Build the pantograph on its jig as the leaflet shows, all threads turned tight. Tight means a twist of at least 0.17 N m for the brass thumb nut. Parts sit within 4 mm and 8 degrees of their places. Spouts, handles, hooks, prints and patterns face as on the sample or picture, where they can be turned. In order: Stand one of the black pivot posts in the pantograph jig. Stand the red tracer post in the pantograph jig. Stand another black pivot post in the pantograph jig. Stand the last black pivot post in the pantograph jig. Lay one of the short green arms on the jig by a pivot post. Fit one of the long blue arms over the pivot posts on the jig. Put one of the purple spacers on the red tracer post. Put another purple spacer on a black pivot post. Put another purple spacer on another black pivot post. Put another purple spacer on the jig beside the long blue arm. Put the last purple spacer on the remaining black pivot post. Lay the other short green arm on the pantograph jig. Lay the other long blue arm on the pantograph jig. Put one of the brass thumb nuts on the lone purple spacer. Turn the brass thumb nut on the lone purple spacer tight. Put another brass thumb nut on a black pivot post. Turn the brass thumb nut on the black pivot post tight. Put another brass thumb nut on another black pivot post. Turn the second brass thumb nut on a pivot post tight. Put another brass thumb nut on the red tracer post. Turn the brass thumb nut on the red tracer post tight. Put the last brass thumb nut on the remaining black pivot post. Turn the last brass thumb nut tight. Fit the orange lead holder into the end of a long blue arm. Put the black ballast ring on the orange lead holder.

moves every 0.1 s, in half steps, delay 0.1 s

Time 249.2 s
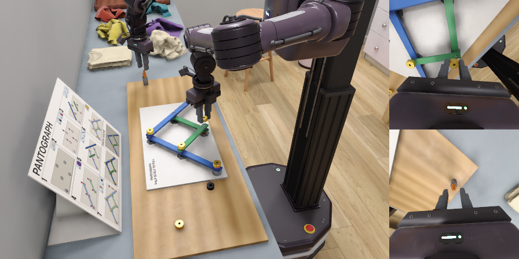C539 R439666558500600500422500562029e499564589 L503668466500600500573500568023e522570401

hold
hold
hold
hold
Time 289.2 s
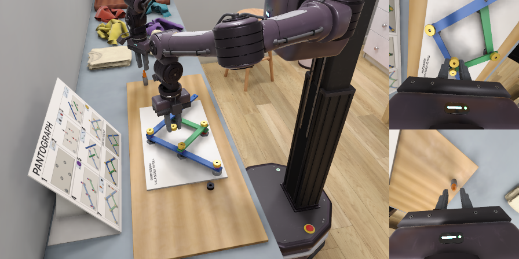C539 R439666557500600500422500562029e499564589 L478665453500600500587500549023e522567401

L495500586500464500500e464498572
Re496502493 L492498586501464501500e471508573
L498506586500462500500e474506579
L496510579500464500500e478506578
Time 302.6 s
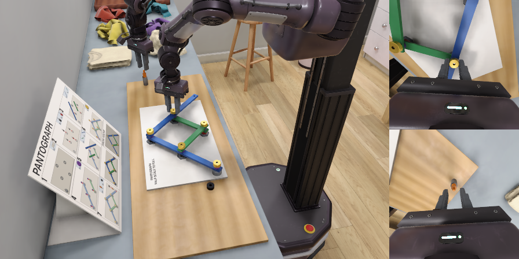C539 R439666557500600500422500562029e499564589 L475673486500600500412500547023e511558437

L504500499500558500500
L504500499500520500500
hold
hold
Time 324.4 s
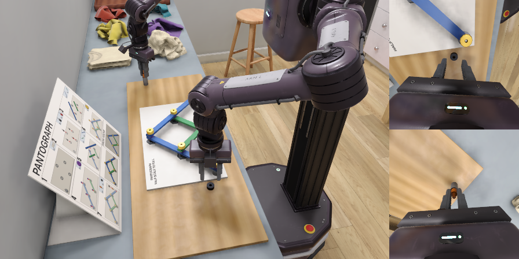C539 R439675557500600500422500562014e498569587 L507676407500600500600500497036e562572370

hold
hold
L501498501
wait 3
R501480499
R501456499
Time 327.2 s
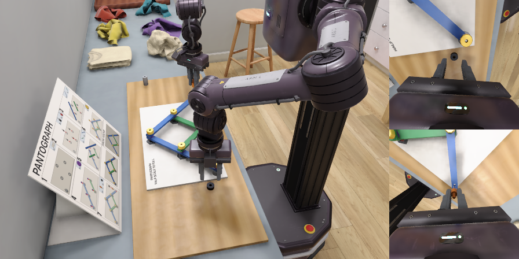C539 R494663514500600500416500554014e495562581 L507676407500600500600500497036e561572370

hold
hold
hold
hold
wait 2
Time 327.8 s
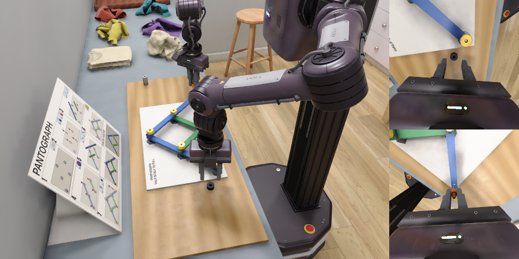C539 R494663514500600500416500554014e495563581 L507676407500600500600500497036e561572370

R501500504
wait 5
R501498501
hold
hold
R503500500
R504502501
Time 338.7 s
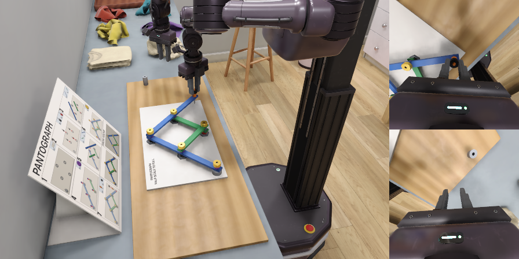C539 R462661566500600500416500554029e515562608 L494670514500600500573500568024e511571449

L501498499
L501484499
L503464497
L510446479e499464473
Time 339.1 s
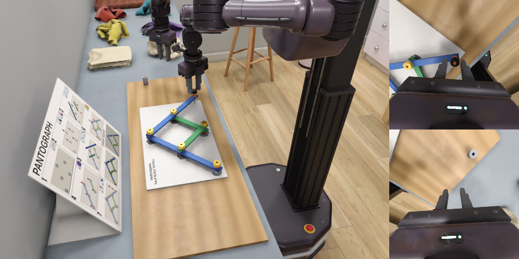C539 R462661566500600500416500554029e515562608 L494668514500600500573500568032e511570448

L517434455e502440453
L523448430e506440435
L529476413e509464424
L526494424
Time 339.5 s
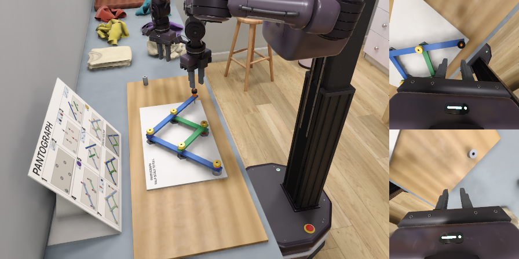C539 R462661566500600500416500554029e515562608 L498657503500600500573500568032e511559438

L519498445
L512500472
L504500490
hold
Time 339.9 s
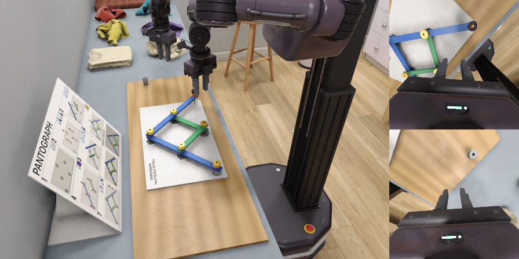C539 R462661566500600500416500554029e515562608 L501656493500600500573500568032e513557426

hold
hold
L503498497
hold
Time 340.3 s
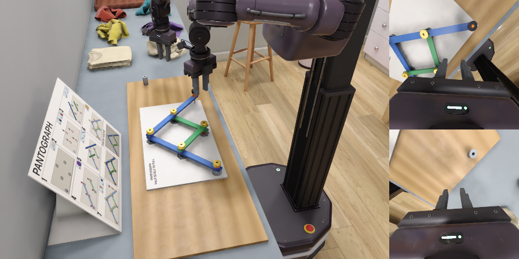C539 R462661566500600500416500554029e515562608 L501656492500600500573500568032e513557426

hold
hold
hold
hold
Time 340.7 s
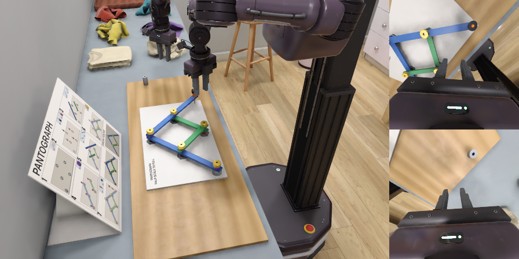C539 R462661566500600500416500554029e515562608 L501656492500600500573500568032e513557426

hold
hold
hold
hold
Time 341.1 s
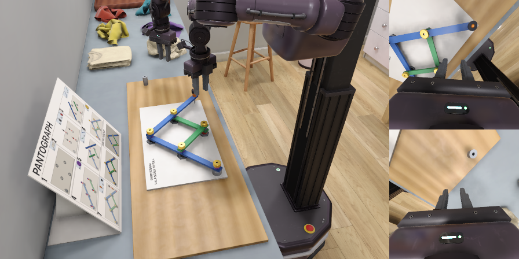C539 R462661566500600500416500554029e515562608 L501656492500600500573500568032e513557426

done
